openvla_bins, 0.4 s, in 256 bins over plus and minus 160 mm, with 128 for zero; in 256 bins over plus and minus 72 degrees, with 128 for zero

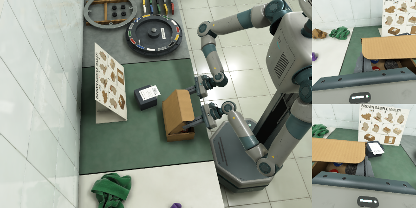R 134 -52 1723, -86 33 39, -6 -82 56, 2. L 159 122 1613, -85 39 34, -20 -85 48, 2. Base. Camera 2399, 0 -53 -85

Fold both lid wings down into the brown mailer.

139 140 151 128 100 142 1 140 141 150 120 104 148 0 128 128 128
